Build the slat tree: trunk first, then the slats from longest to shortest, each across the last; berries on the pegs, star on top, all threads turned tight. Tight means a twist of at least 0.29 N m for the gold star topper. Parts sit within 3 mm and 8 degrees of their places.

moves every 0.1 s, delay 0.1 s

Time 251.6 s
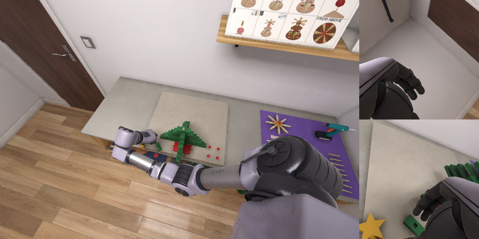C558 R456695334490600497578509562036t515521624i523572626m505572625r489540566l473538559e508643274 L396639208436572527557568453042t515482624i523424625m505425625r487424622l466424609e506656152 E440558

R532529498504510495500
R523521499503507497500
R511511500
R504504500500501499500
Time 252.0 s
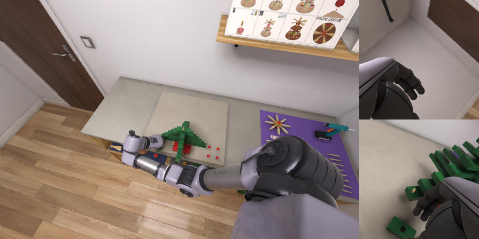C558 R468706334497600504587501550036t515521624i523572626m505572625r489540566l473538559e513646273 L396639208437572527557567453042t515482624i523424625m505425625r487424622l466424609e506656152 E440558

hold
hold
R500504500
R501510500500501500500
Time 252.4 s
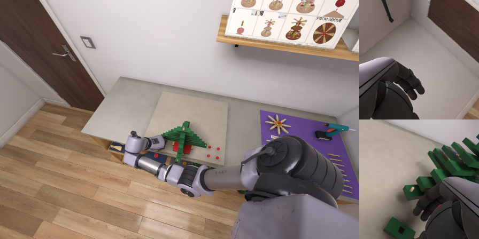C558 R469707334498600504587500549036t515521624i523572626m505572625r489540566l473538559e514647273 L396639208437572527557568453042t515482624i523424625m505425625r487424622l466424609e506656152 E440558

R501517500
R500520499
R500519499
R500515500
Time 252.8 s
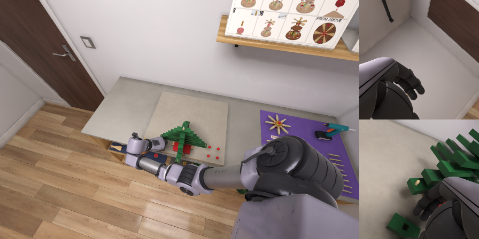C558 R469713334498600504588500548036t515521624i523572626m505572625r489540566l473538559e513646274 L396639208437572527557568453042t515482624i523424625m505425625r487424622l466424609e506656152 E440558

R500509500
R499505500
hold
hold
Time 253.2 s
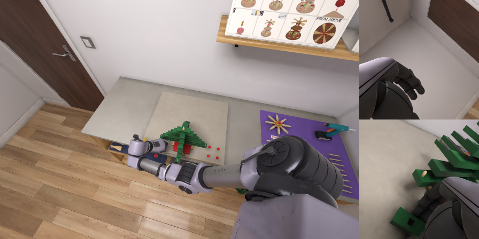C558 R469717334498600504588500548036t515521624i523572626m505572625r489540566l473538559e512645275 L396639208437572527557568453042t515482624i523424625m505425625r487424622l466424609e506656152 E440558

Rt500502500i500498500m500499501
Rt500505500i499494500m500496501
hold
Rt500505500i499494500m500495500
Rt500504500i499494500m500494500
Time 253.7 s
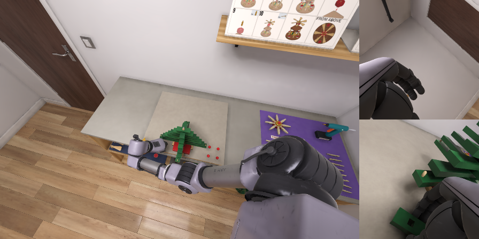C558 R470717334498600504588499548028t515525624i522566626m505571626r489540566l473538559e512645276 L396640208437572527557567453042t515482624i523424625m505425625r487424622l466424609e506656152 E440558

Rt500504500i499494500
Rt500499500i500499500m500494500
Ri500500499m500493499
Rm500493499
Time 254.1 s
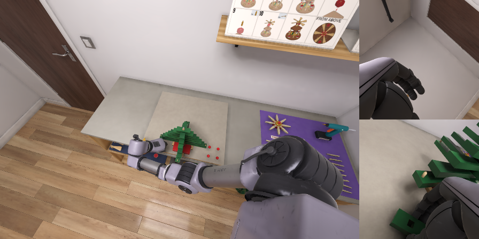C557 R470717334498600504588499548026t515525625i522564626m505567626r489540566l473538559e512645276 L396640208437572527557567453042t515482624i523424625m505425625r487424622l466424609e506656152 E440558

R500502498500501501500m500493499
Rt500503499i500498499m500499499
Rt501515496i499493498m500494497r500500499l500500499
Rt502526492i499488496m500489495r500500497l500500497
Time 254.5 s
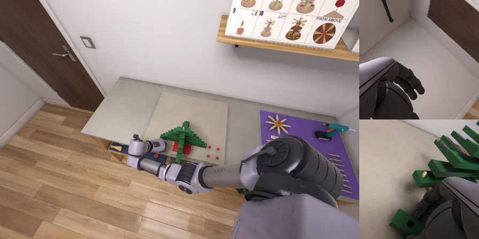C557 R470717334498600505588500547024t515525624i522563625m505564625r489540566l473538559e512645275 L396639208437572527557568453042t515482624i523424625m505425625r487424622l466424609e506656152 E440558

R499501499t503532488i499484495m500485494
R499500499r500500497l500500498
R500497499r500500497l500500498
R500493499t504529489i499484494m500485493r500500497l500500498
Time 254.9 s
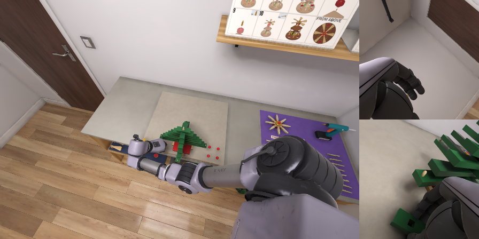C558 R469717333498600504588500547020t514528624i522563625m505564625r489540562l473538556e512645275 L396639208437572527557568453042t515482624i523424625m505425625r487424622l466424609e506656152 E440558

R500485500r500500497l500500498
R500479501
R500481501r500501497l500501498
R500486500
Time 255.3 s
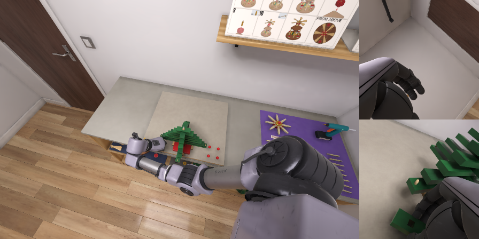C558 R469711334497600504588500547020t514528624i522563625m505563625r489540559l473538554e513646274 L396639208437572527557568453042t515482624i523424625m505425625r487424622l466424609e506656152 E440558

R500493500
Rr500501499l500501498
hold
hold
R494499500499496501500r500501499l500501500
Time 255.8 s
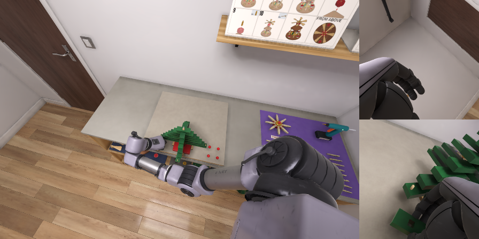C558 R469708333497600504588500547020t514528624i522563625m505563625r488542556l472539551e514647273 L396639208437572527557567453042t515482624i523424625m505425625r487424622l466424609e506656152 E440558

R487497500498492503500
R481495500496487505500
R477494500496484507500
R475492500496483507500
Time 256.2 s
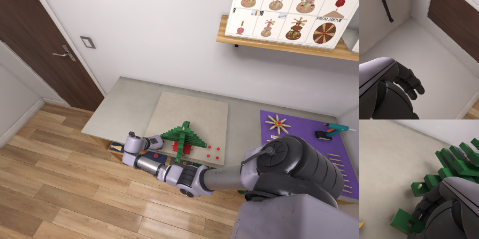C558 R465707333493600501582505556020t514528624i522563625m505563625r488543556l472540551e513646273 L396639208437572527557568453042t515482624i523424625m505425625r487424622l466424609e506656152 E440558

R474491499496482507500
R474489499497482507500
R475489499498482507500
R475488499500482507500
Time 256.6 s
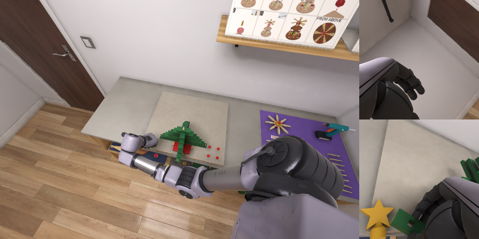C558 R454703333484598492564516575020t514528624i522563625m505563625r488543556l472540551e512646271 L396639208436572527557568453042t515482624i523424625m505425625r487424622l466424609e506656152 E440558

R475487500501482506500
R476485499501482506500
R478485500501482506500
R486486503503482506500
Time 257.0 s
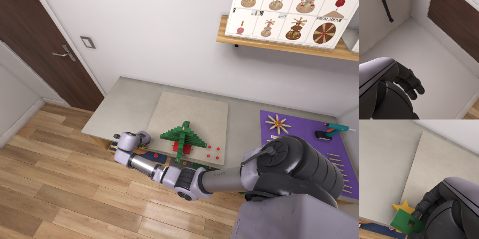C558 R443698332478597487541521589020t514528624i522563625m505563625r488543556l472540551e511645270 L396639208436572527557568453042t515482624i523424625m505425625r487424622l466424609e506656152 E440558

R496489506504483506500
R507492510505483505500t505530489i499484494m500486494
R513493513506483505500
R515492514507483505500
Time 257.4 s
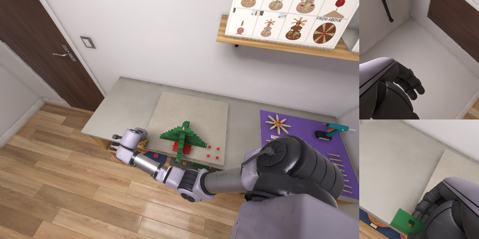C558 R440693335474596486515518597020t515528624i522563625m505563625r488543556l472540551e515648269 L396639208437572527557567453042t515482624i523424625m505425625r487424622l466424609e506656152 E440558

R515490511508483505500
R515487510509483504500
R515486509509484504500
R514484508510485504500
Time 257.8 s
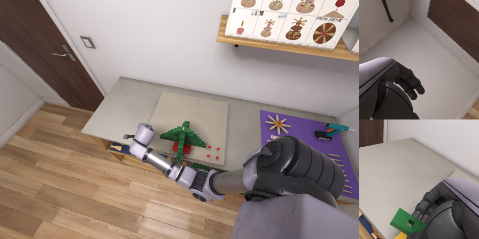C558 R446688340471595490489507599020t515528624i522563625m505563625r488543556l472540551e527653270 L396639208437572527557567453042t515482624i523424625m505425625r487424622l466424609e506656151 E440558

R515483507511485504500
R514482504512486503500
R514480503512486503500
R513479502512487503500
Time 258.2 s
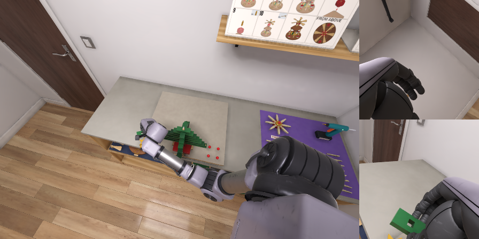C558 R452681343468595499467490594020t515528624i522563625m505563625r488543556l472540551e538656270 L396639208437572527557567453042t515482624i523424625m505425625r487424622l466424609e506656152 E440558

R513479502513487502500
R512478500514487502500
R512476498514487503500
R512475496514488503500
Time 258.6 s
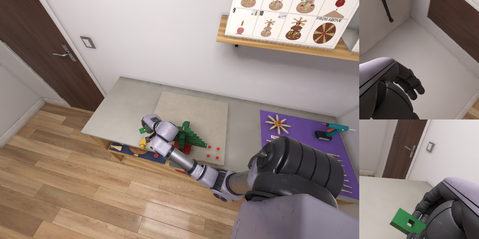C558 R457672344464593510450471582020t515528624i522563625m505563625r488543556l472540551e548657270 L396639208437572527557567453042t515482624i523424625m505425625r487424622l466424609e506656152 E440558

R512475495514488502500
R512474495515488502500
R512473494515489502500
R512471491515489503500
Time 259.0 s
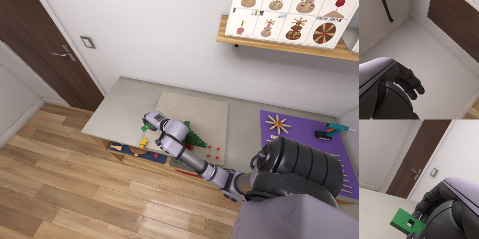C558 R462661343458588523438454564020t515528624i522563625m505563625r488543556l472540551e558658270 L396639208437572527557567453042t515482624i523424625m505425625r487424622l466424609e506656152 E440558

R511471489515489503500
R511471489516489503500
R510471489516490503500
R509475490513492502500
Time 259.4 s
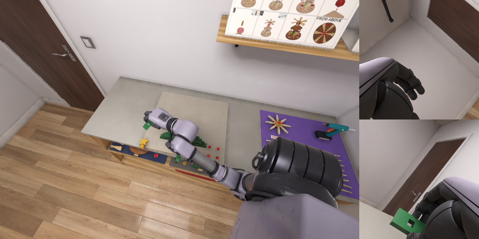C558 R467648339450579535432439541020t515528624i522563625m505563625r488543556l472540551e567657269 L396639208437572527557567453042t515482624i523424625m505425625r487424622l466424609e506656152 E440558

R506482493509494502500
R503490496505496501500
hold
hold
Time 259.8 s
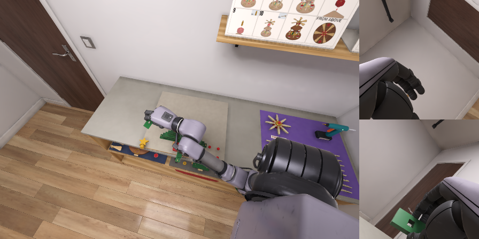C558 R470639336445572541431433525020t515528624i522563625m505563625r488543556l472540551e573656270 L396639208437572527557567453042t515482624i523424625m505425625r487424622l466424609e506656152 E440558

hold
hold
hold
R500499500 L500498500
R501494500e501494500 L500494500e500494500
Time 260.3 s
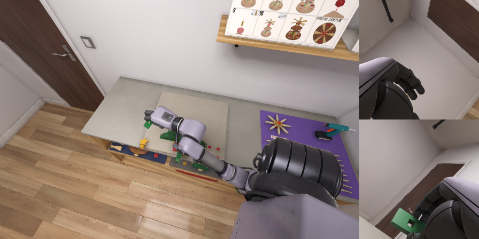C558 R469639336445572541430433525020t515528624i522563625m505563625r488543556l472540551e574656270 L396639208437572527557567453042t515482624i523424625m505425625r487424622l466424609e506656152 E440558

R500487500e501486500 L500487500e500486500
R500481500e501480500 L500481500e501480500
R500477500e499479501 L500477500e499479500
R500473500e498479503 L500473500e497479500
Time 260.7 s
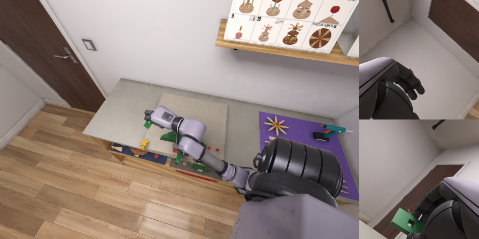C557 R462634338445572541431433525020t515528624i522563625m505563625r488543556l472540551e566652272 L388634210437572527557567453042t515482624i523424625m505425625r487424622l466424609e497652153 E440558

R500475500e499479502 L500475500e498479500
R500477500e500479500 L500477500e499479500
R500480500e500479500 L500480500e500479500
R500479500e500479500 L500479500e500479500
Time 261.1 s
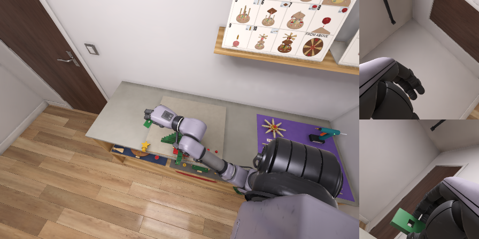C557 R467634337444572541430433524020t515528624i522563625m505563625r488543556l472540551e571653274 L395634209436572527557567454042t515482624i523424625m505425625r487424622l466424609e503653153 E440558

R500480500e501479499 L500480500e501479500
R500479500e500479500 L500480500e500479500
R500479500e500478500 L500479500e500478500
R499479500e500478500 L500479500e500478500
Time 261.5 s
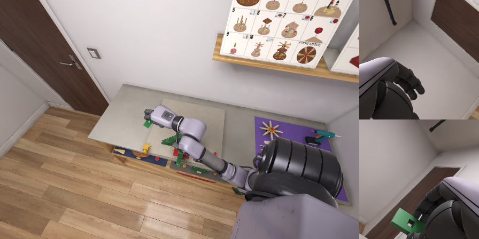C557 R469633336445572541430433525020t515528624i522563625m505563625r488543556l472540551e573653271 L396633208437572527557567453042t515482624i523424625m505425625r487424622l466424609e504653152 E440558

R500480500e500479500 L500479500e500479500
R500478500e500479500 L500479500e500479501
R500480500t503530489i499483494m500487495e501479499 L500481500e501479500
R500485500e502478497 L500485500e504478500
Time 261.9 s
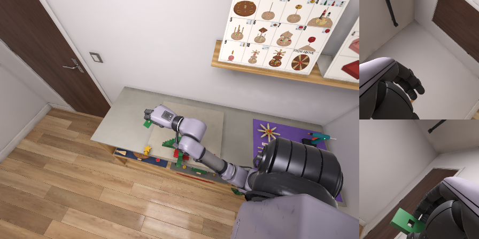C558 R466635336444572541430433525020t515528624i522563625m505563625r488543556l472540551e570654272 L394635208436572527557567453042t515482624i523424625m505425625r487424622l466424609e502654152 E440558

R500492500e503485497 L500491500e503485500
hold
hold
hold
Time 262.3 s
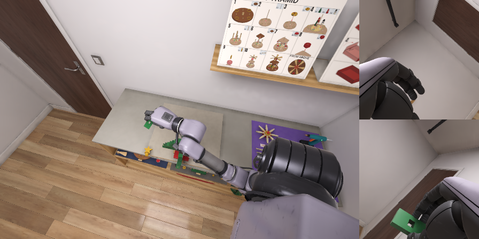C558 R466638335444572541430433525020t514528624i522563625m505563625r488543556l472540551e571654270 L394638207436572527557567453042t515482624i523424625m505425625r487424622l466424609e503654151 E440558

hold
hold
R506508501498499497500
R513518503495498494500
R521529505492497490500
